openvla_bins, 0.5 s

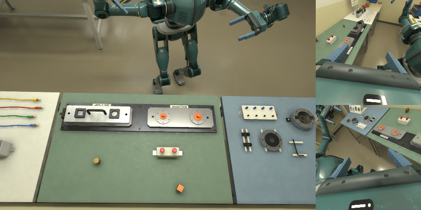R -119 -499 969, 68 66 33, -63 75 -20, 110. L 390 -371 977, -92 32 23, -16 -83 53, 110. Base. Camera 1099, 3 -43 -90

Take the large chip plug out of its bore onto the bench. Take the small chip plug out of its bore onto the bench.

128 128 128 128 128 128 255 128 128 128 128 128 128 255 155 98 117
